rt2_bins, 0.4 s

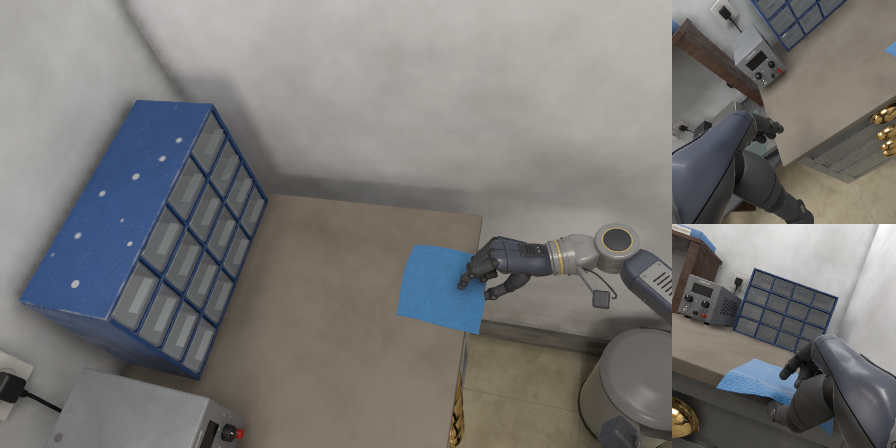R 506 -396 902, 66 38 -65, 71 -4 70, 18, tips 15 24 124, 15 69 125, 6 43 74, -9 40 66, -21 39 60. L 426 -39 1065, 0 0 -100, -100 0 0, 96, tips 15 12 123, 21 -106 124, 4 -106 125, -13 -107 122, -28 -104 102. Camera 453 4 1787, 31 -47 -83, -94 -26 -21

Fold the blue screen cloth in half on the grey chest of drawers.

0 127 127 130 128 128 128 221 128 130 128 128 127 128 128 128 127 128 128 128 128 128 128 128 128 128 128 128 128 0 128 128 128 128 128 128 128 128 128 128 128 128 128 128 128
